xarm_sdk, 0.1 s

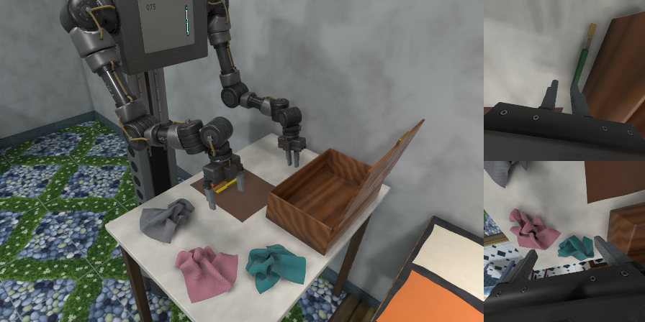R 589 -159 194, 21 0 -98, 0 100 0, 110. L 531 293 66, 24 -1 -97, 97 3 24, 25. Base. Camera 1098 -664 822, -55 61 -57, 72 69 4
right.set_servo_cartesian([589.3, -159.5, 194.1, -179.8, 12.2, -179.9])
right.set_gripper_position(850)
left.set_servo_cartesian([531.1, 293.4, 65.6, 166.1, 0.8, 91.4])
left.set_gripper_position(193)
base.move(0.0, 0.0, 0.0)

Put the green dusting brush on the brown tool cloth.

right.set_servo_cartesian([589.4, -159.4, 194.0, -179.8, 12.2, -179.9])
left.set_servo_cartesian([546.9, 311.2, 53.3, 164.7, 1.1, 91.9])
